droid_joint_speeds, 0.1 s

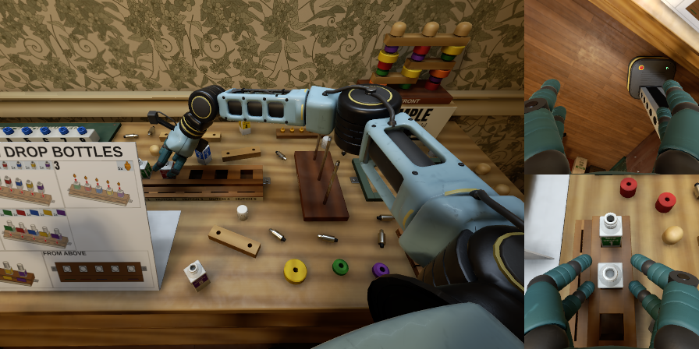R joints 87 31 -95 73 105 -46 65, 632 -50 77, 31 55 -77, 87 -50 0, 43, tips 19 -30 131, 19 29 131, -19 29 131, -19 -30 131. L joints 31 116 -13 119 -61 95 -70, 329 404 241, 0 0 -100, 0 -100 0, 112, tips 19 66 131, 19 -66 131, -19 -66 131, -19 66 131. Torso joints 679. Base. Head -30 48. Camera 122 -39 518, 58 -34 -74, -51 -86 0

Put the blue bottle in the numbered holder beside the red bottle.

[0.37, 0.44, -0.26, 0.35, -0.32, 0.13, 0.93, 0.59, 0.000, 0.000, 0.000, 0.000, 0.000, 0.000, 0.000, 0.000, 0.000, 0.000, 0.000, 0.000, -0.01, 0.00, 0.01, 0.00, 0.00, 0.00, 0.00, 0.00, 0.000, 0.000, 0.000, 0.000, 0.000, 0.000, 0.000, 0.000, 0.000, 0.000, 0.000, 0.000, 0.000, 0.000, 0.000, 0.00, 0.00, 0.00]
